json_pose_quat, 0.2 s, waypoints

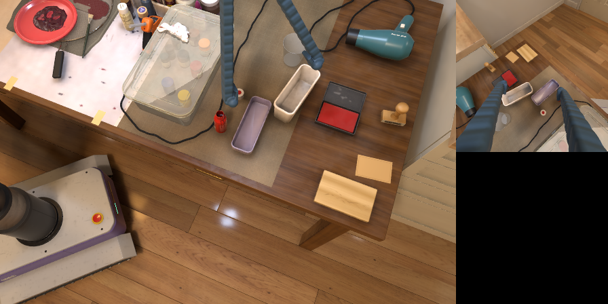R 893 -145 162, 13 -41 -90, -99 1 -15, 190. Camera 629 -540 875, 12 35 -93, 93 -38 -2
{"arm": {"position": [0.893, -0.145, 0.162], "rotation": [0.096, 0.676, -0.702, 0.199], "gripper": 0.190}}

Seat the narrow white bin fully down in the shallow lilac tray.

{"arm": {"position": [0.906, -0.134, 0.158], "rotation": [0.102, 0.720, -0.652, 0.215]}}
